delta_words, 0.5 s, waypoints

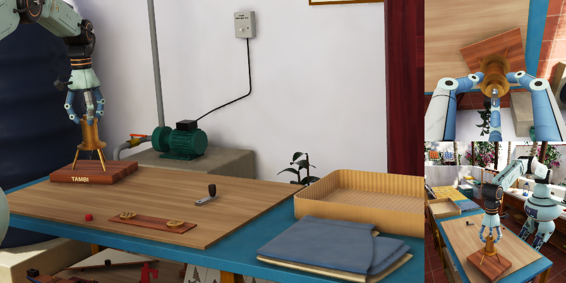R -392 376 2025, 0 100 0, -35 1 94, 44, tips 0 -30 146, 25 15 145, -27 16 146. Base. Camera 1244, -2 23 97, 100 8 0

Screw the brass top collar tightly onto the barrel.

R right 1 down 3 near 1 cw 60 close 15t500535481i462477472m539473472 B500500500
